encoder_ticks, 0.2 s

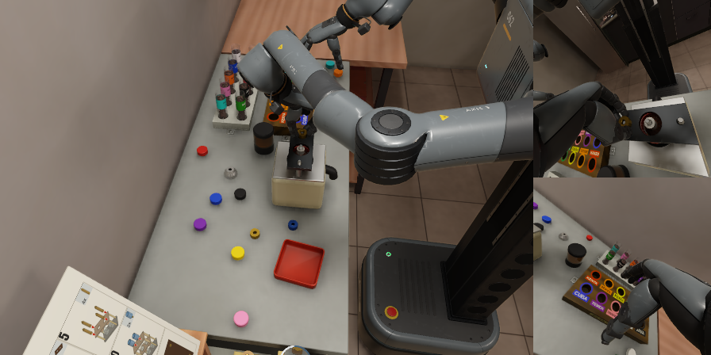R joints 46 100 -69 140 38 -51 79, 489 -260 996, 0 0 -100, 100 -1 0, 96, tips 17 -13 122, 29 106 123, 6 107 125, -18 107 121. L joints 78 35 -73 80 121 -87 -91, 509 1 976, 1 2 -100, 86 51 2, 17, tips 16 -28 124, 25 -61 125, 6 -61 124, -13 -40 62. Torso joints 703. Base. Camera 472 716 1642, 12 -64 -76, -99 -16 -2
2571,3181,1264,3646,2478,1473,2946,96,17,-13,122,29,106,123,6,107,125,-18,107,121,2937,2442,1221,2962,3423,1057,1016,17,16,-28,124,25,-61,125,6,-61,124,-13,-40,62,703,0,0,2048

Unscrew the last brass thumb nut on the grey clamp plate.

2572,3181,1264,3645,2480,1473,2945,96,17,-13,122,29,106,124,6,107,125,-18,107,121,2903,2554,1219,3104,3397,1266,1291,2,18,-47,118,24,-51,121,6,-53,121,-13,-40,59,703,0,0,2048
